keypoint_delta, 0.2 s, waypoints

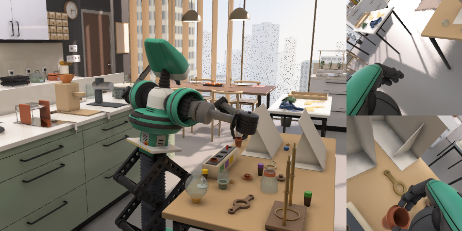R 369 526 1826, 1 100 0, 99 -1 -13, 34, tips 15 22 124, 24 70 125, 6 73 126, -10 42 56, -22 42 51. L -7 295 2385, 0 100 0, -82 0 -57, 96, tips 15 12 123, 21 -106 124, 4 -106 125, -13 -107 122, -28 -104 102. Base. Camera 1470, 0 21 98, 100 0 0

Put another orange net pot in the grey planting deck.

R476500497514500503482501494t501516496i499492498m500489497r499500501l500500500 L500500500
